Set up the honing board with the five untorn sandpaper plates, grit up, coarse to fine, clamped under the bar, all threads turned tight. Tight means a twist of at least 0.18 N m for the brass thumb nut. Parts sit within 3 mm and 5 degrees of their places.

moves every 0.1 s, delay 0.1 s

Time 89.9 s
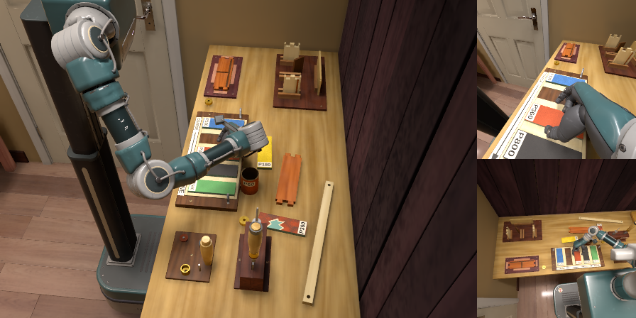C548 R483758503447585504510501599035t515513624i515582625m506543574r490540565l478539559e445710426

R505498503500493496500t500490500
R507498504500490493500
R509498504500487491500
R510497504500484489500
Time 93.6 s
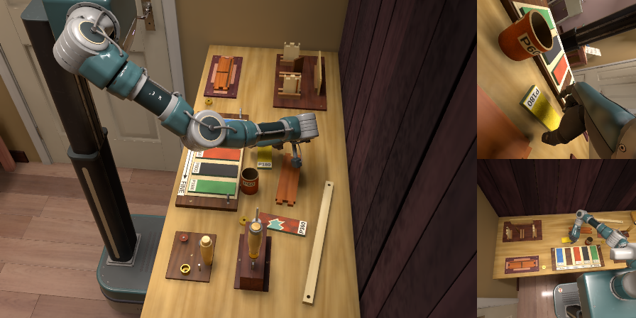C548 R521764508501586551400500503053t515500624i515593625m506543574r490540566l478539559e475697455

R499506501
R499509501t500505500i500495500
R499509501499500499500t500505500i500495500
R498508501t500505500i500495500
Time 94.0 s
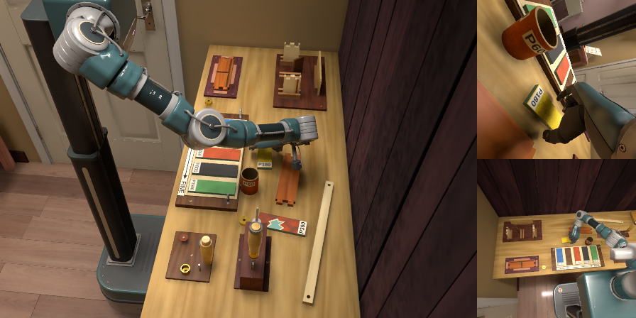C548 R521767508502586551400500503044t515506624i515587625m506543574r490540566l478539559e475697457

R498507501t500505500i500495500
R499504501500500500500t500504500i500495500
R499502501t500504500i500495500
Rt500504500i500495500
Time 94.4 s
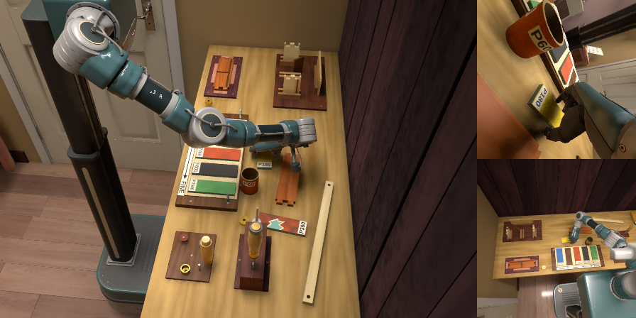C548 R521769508502586551400501503036t515510624i515581625m506543574r490540566l478539559e476697458

Ri500495500
Rt501504500i500495500
Rt501504500i501500500
Rt501504500i500501500
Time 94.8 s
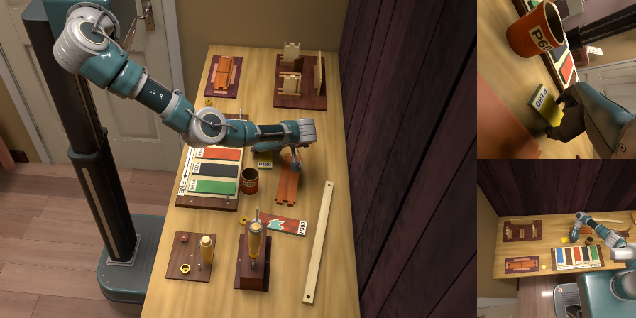C548 R521769508502586551400501503031t514513624i515576625m506543574r490540566l478539559e476697458

Rt501505500
Rt501505500
Rt501505500
Rt501503500i500497500
Rt502510499i501489499m500500498r500500499l501500499
Rt502518497i502482497m500500497r500500497l501500497
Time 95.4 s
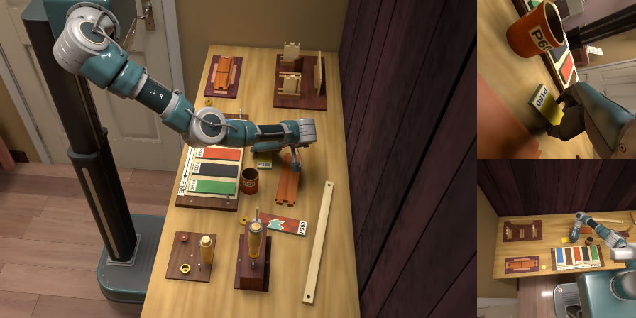C548 R521769508502586551400501503028t514517624i515576625m506543574r490540565l479539559e476697458

Rt502521496i502480496m500500497
Rt503523495i503480495m500500497r500500497l501500497
R499499501m500500497r500500497l501501498
R498496501t503522495m500500497l500501498
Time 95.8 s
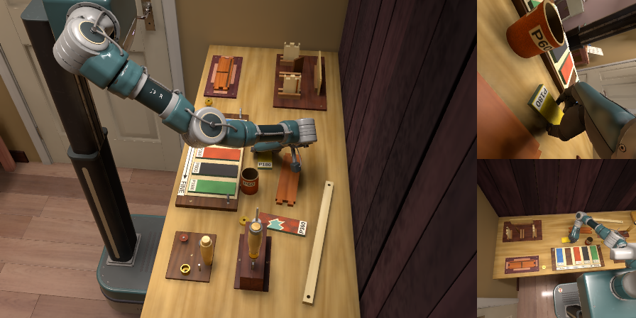C548 R521769508502586551400501503026t514518624i516575625m506544569r490540561l479539555e476697458

R498490501m500500497r500500497l500500498
R499483501m500500497l500500498
R499479501i501479495m500500497r500501497l500501498
R499480501e503494490
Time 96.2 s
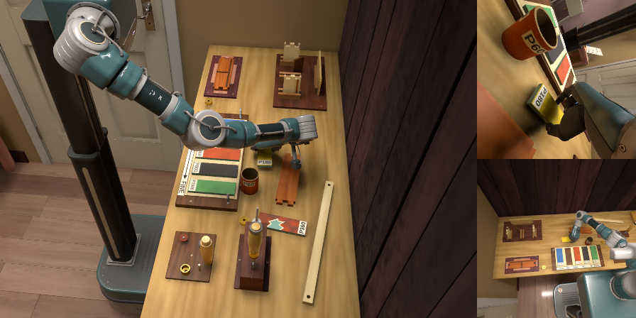C548 R521764508502586551400501503026t515518624i516575625m506544566r491540558l479540553e475697454

R499484501m500501498l500501499
R499489501m500501498r499501499l500501499
R498494501
R499497501
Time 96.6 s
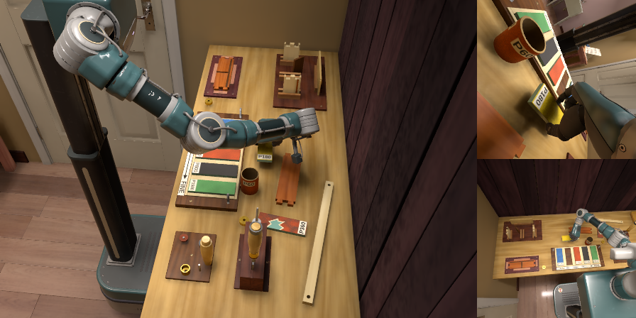C548 R521760508502586551400501503026t515518624i515575625m506544563r490542557l478541552e475696452

Rt501521496r500501499
hold
hold
R497497501500502500500
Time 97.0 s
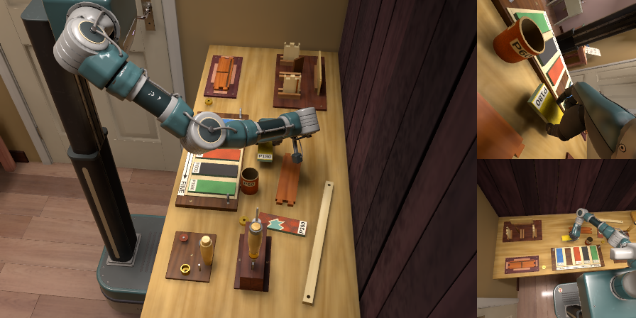C548 R521759508502586551400500503026t515518624i515575625m506545563r490542556l478542551e475696452

R494496502500504500500
R490494503500509500500
R487493504500513499500t500522495
R484493505500517499500
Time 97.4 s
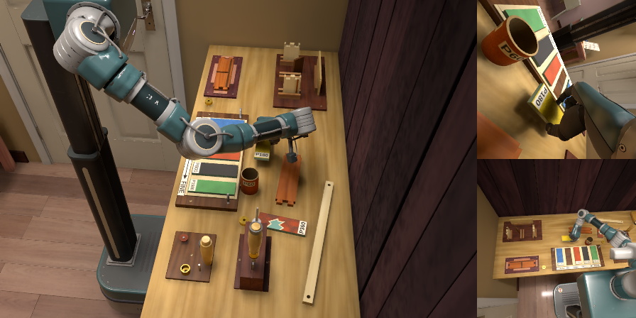C548 R519758509506586550401500511026t515518624i515575625m506545563r490542556l478542551e473698448

R481493506500519499500
R480494507500521500500
R481495508500521500500
R481496508500520499500
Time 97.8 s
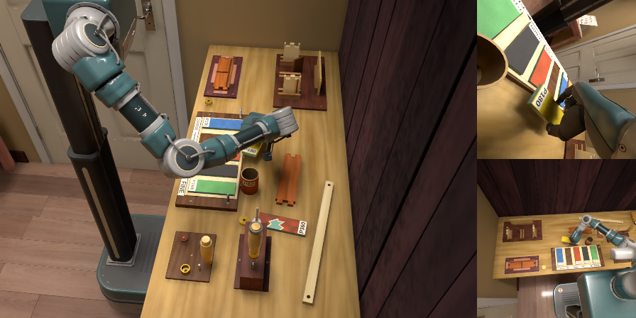C548 R513755511520586547407501538026t514518624i515575625m506545563r490542556l478542551e462703437

R481497508500520499500
R481497507500520499500
R481498507500521500500
R482498508500521500500
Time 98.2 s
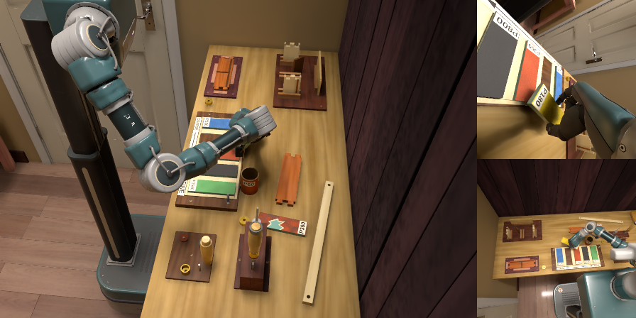C548 R506754513533586539422502562026t514518624i515575625m506545563r490542556l478542551e451708430

R482499508500520499500
R482499508500520499500
R481500508499520499500
R481500508499521500500
